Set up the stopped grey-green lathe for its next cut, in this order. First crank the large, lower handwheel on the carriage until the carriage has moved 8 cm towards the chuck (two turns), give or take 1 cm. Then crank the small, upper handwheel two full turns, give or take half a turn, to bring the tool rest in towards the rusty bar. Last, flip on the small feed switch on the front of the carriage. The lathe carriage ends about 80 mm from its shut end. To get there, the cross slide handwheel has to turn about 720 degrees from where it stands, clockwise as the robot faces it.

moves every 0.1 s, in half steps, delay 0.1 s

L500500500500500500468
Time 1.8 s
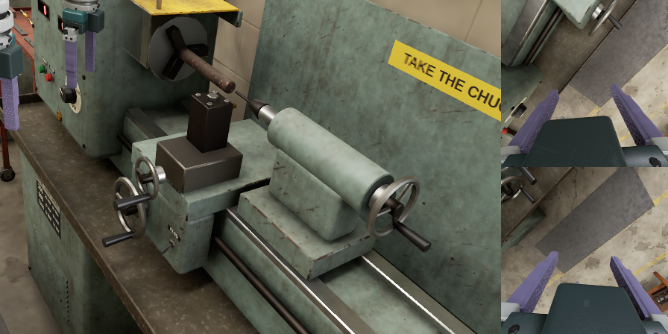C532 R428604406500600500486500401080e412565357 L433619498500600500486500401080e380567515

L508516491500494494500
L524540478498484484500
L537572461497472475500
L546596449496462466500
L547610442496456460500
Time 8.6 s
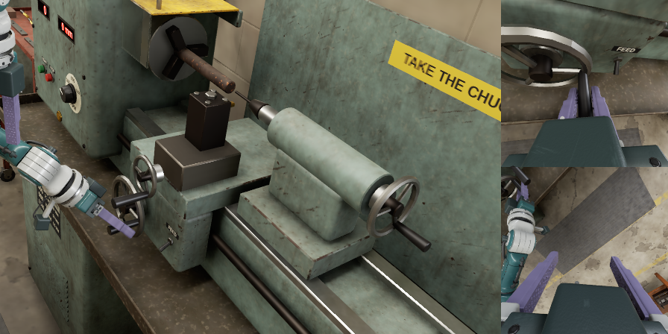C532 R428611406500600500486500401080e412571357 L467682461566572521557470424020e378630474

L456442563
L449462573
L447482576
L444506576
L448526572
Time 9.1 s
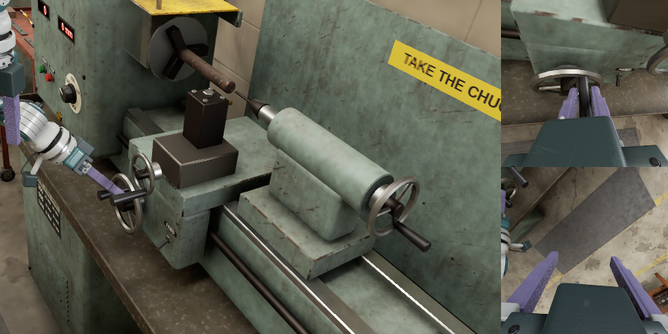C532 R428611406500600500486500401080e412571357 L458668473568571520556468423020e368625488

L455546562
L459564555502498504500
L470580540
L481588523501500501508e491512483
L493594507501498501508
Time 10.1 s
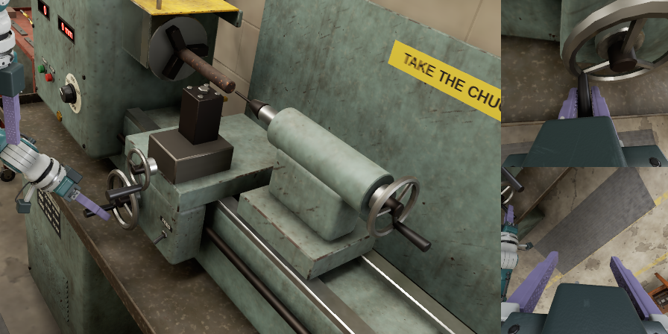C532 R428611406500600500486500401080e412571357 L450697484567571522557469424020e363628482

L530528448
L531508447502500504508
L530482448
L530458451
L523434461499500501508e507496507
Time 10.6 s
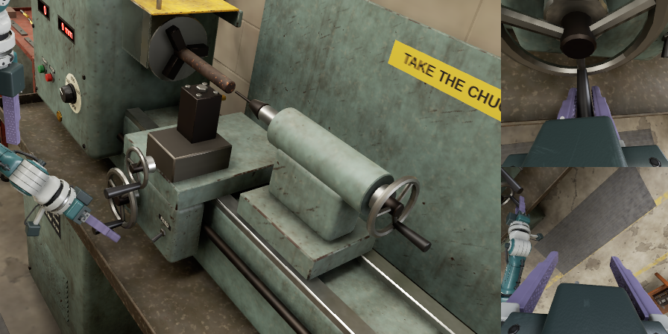C532 R428611407500600500486500401080e412572357 L458701474567571522557470424022e371631473

L512422476e500492520
L501414496500500500508e491490533
L489412514501500499508
L477418533
L466424547501500501508
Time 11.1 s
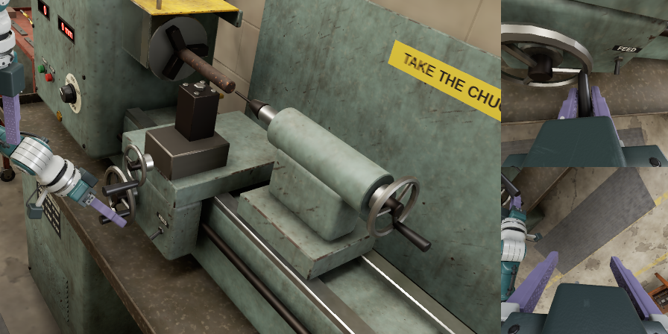C532 R428611406500600500486500401080e412571357 L461683469566572521557469424020e370630477

L456440560503498503508
L449458570
L446480573
L445502578503498503500
L448524572e447460541
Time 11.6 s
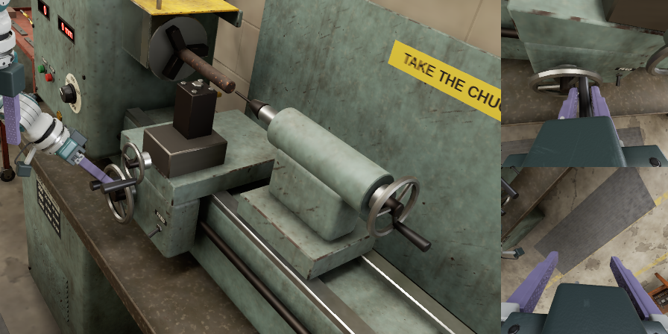C532 R428611406500600500486500401080e412571357 L452668480567572521557469424020e361623490

L453540563501500499508
L459560555501498501508
L467578546
L481586526501498501508
L490594513501498501508
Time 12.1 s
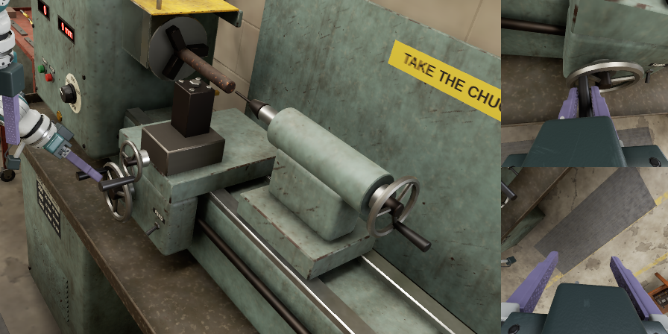C532 R428611407500600500486500401080e412571357 L442677494567571521557469424020e351617495

L503594494
L514586480
L522576466500500503500
L526564458
L530544451
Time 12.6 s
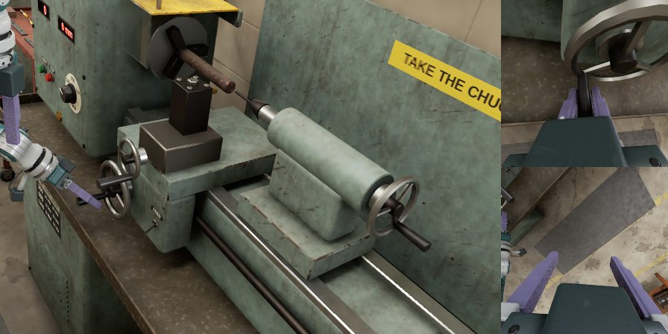C532 R428611406500600500486500401080e412571357 L444697492567571522557469424020e356626483

L530530448502500504508
L527514451e533514471
L523498458500500500513
L516490469
L514488480
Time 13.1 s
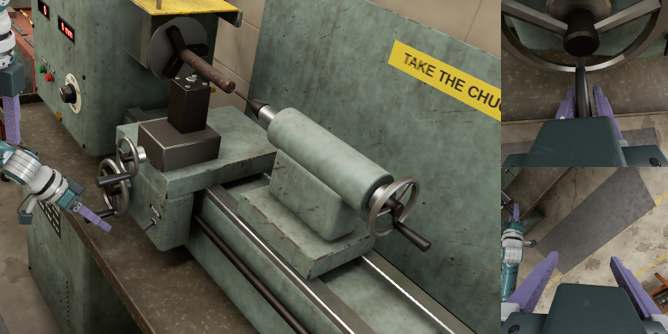C532 R428611406500600500486500401080e412571357 L451702482566572522557471423030e364631475

L508490488
hold
hold
hold
L484482493500500500514
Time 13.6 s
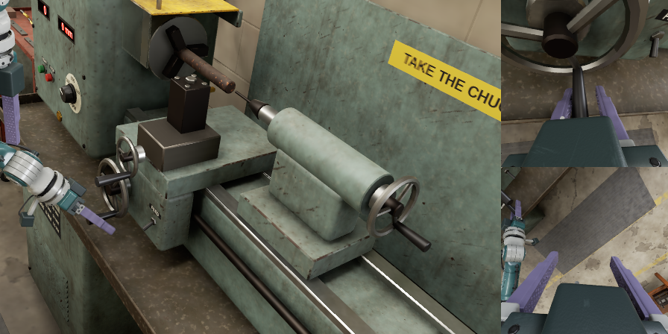C532 R428611406500600500486500401080e412571357 L453700480566571522557470424034e365631474

L469460484
L454432470
L454414459
L461402451500500497500
L468398450503498497500
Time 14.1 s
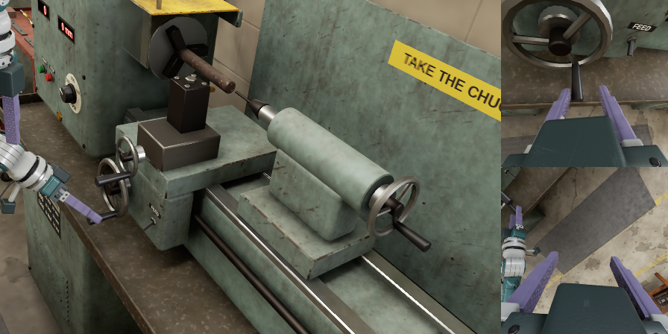C532 R428611406500600500486500401080e412571357 L445687474567571522557470424047e355630476

L480396448504498496500e478500482
L490394446
L502394446501498496500
L509396447501498496500
L519404451503498494500
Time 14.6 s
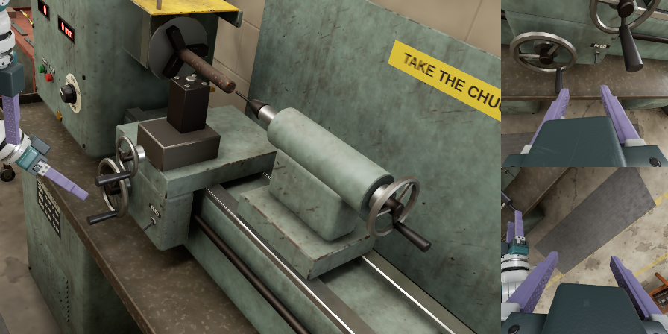C532 R428611406500600500486500401080e412571357 L442662462568569524557470424048e350630471

L526414458504498496500
L533436474504498496500
L537460488503498494500
L525482497
hold
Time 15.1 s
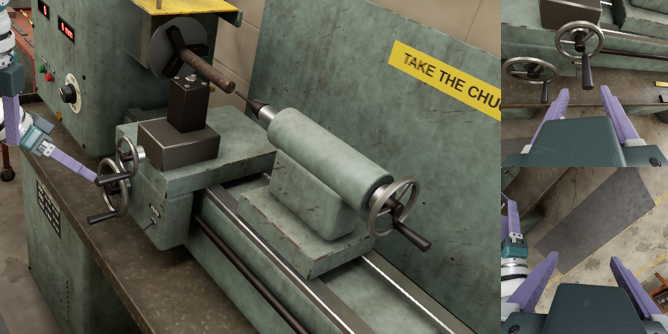C532 R428611406500600500486500401080e412571357 L448646455571566526557469424048e362633461

hold
hold
L519518507501500499497e510500513
L537534513501500499496
L553546520
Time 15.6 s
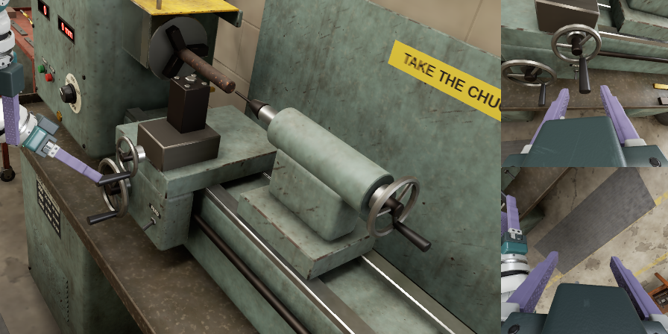C532 R428611406500600500486500401080e412571357 L451648455571565527557469424048e363634461

L553546517
L546542516
L536532512499500501497
L520518508
L509506503500500500497
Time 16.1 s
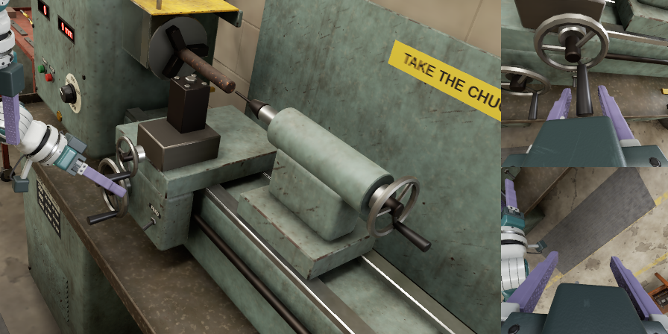C532 R428611406500600500486500401080e412571357 L461657459571565527557470424041e369633463

hold
L499500499500500500497
hold
L500500500500500500497
L500500500
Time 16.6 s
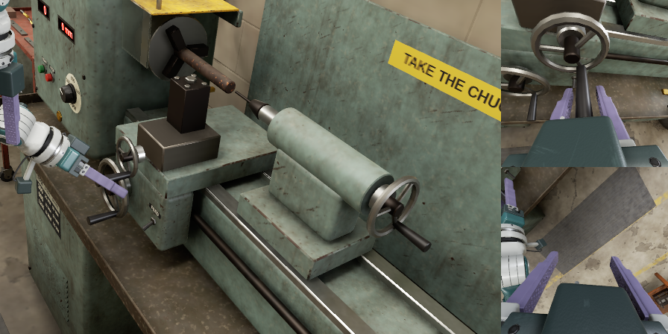C532 R428611406500600500486500401080e412571357 L462658459571565527557470424032e370633463

L500500500500500500497
hold
L500500500500500500497
hold
L500500500500500500497
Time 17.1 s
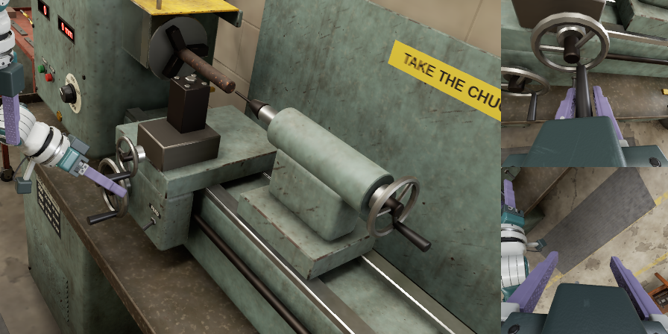C532 R428611406500600500486500401080e412571357 L462657459571565527557470424026e370633463

hold
L501500499500500500497
hold
hold
L501500499500500500496
L501500499500500500508
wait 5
L496504504
L490508513
L479508527
L468502542500500500500
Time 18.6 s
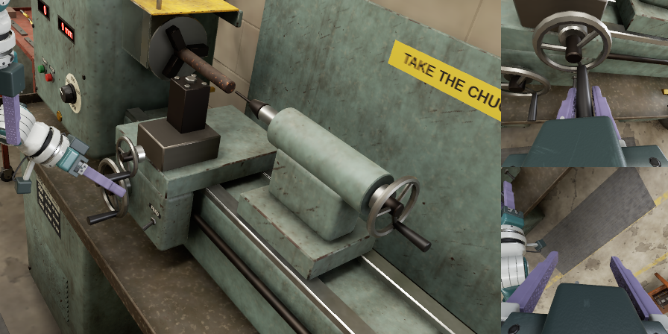C532 R428611406500600500486500401080e412571357 L461658460571565527557470424023e369633464

L464484549
L466464547500500500508
L471446539500500500508
L478434529e501492528
L490430516501500499508e520494517
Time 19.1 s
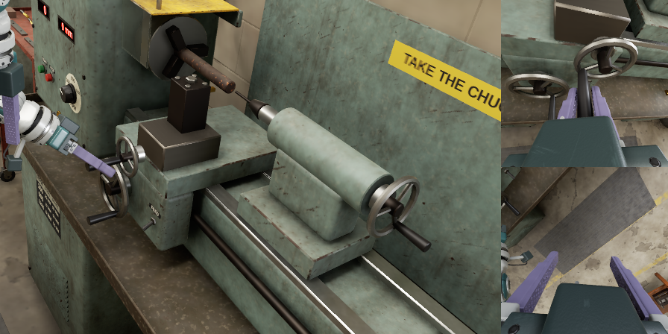C532 R428611406500600500486500401080e412572357 L454652469570566527557470424021e363632471

L500428503e536498506
L511438488e548500490
L519446474500500500508e558502480
L530466463
L537484452499502499508
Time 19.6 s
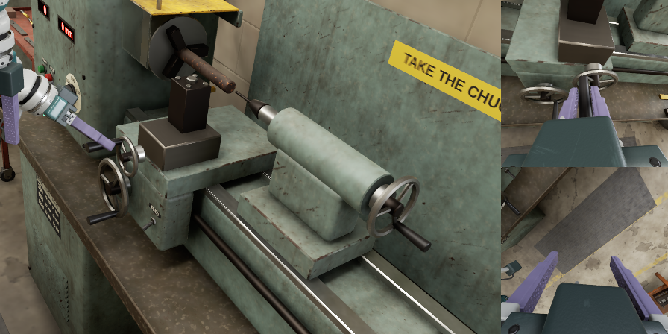C532 R428611407500600500486500401080e412571357 L454638469570566528558471424019e371632472

L538510448
L536528448499500499508
L530548457
L526566461
L514576477
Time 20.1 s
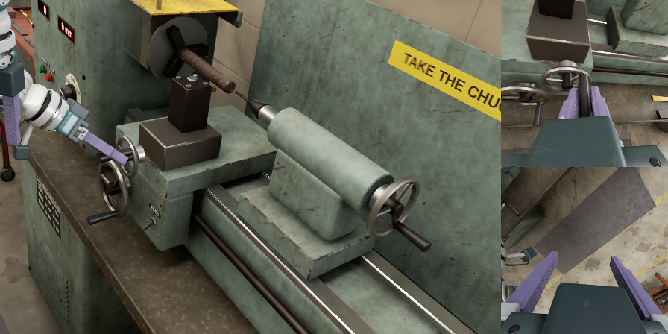C532 R428611406500600500486500401080e412571357 L463641459571564528557469424020e378632464

L501580490500500503508
L490574504499502501500
L482564516
L475552526499502501508e463500533
L468534533e463496536
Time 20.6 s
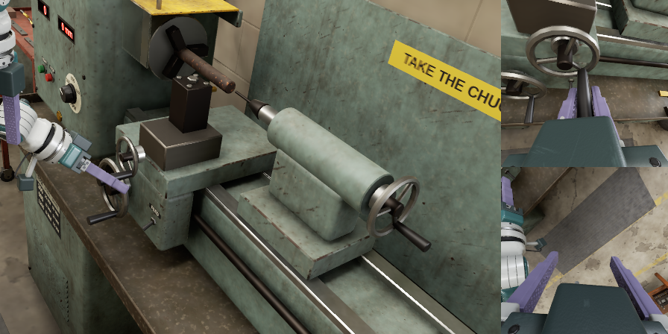C532 R428611406500600500486500401080e412571357 L463656458571565527557469424021e373633465

L463512542e463494539
L460492548500500500508e463490539
L464470546500500500508
L471454539500500500508
L478438529
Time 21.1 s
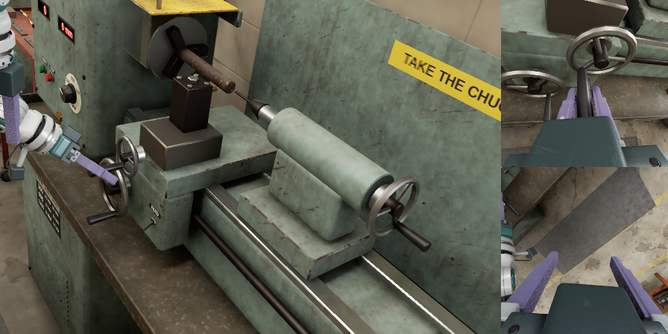C532 R428611406500600500486500401080e412571357 L456655467571565527557469424021e365632473

L486432517500498500508
L497430503
L510436490
L519448477
L529460464
